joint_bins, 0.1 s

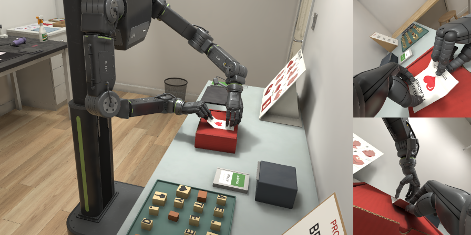R joints 3 18 -62 95 -81 -65 110, 444 -35 886, 79 5 -62, 61 -18 77, 0, tips 13 34 104, 14 42 105, 5 38 53, -9 36 47, -18 35 43. L joints 54 17 -77 71 -101 50 143, 516 -34 884, -1 0 -100, -17 99 1, 35, tips 12 -15 105, 18 -64 105, 3 -63 105, -10 -64 102, -23 -65 92. Torso joints 835. Base. Camera 584 -1164 1430, -22 87 -44, 96 26 5

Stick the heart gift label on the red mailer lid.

128 128 128 128 128 128 128 0 128 128 128 128 128 128 128 128 128 128 128 128 128 128 128 128 127 128 127 129 128 127 112 128 128 128 128 128 128 128 128 128 128 128 128 128 128 128 128 128 128 128
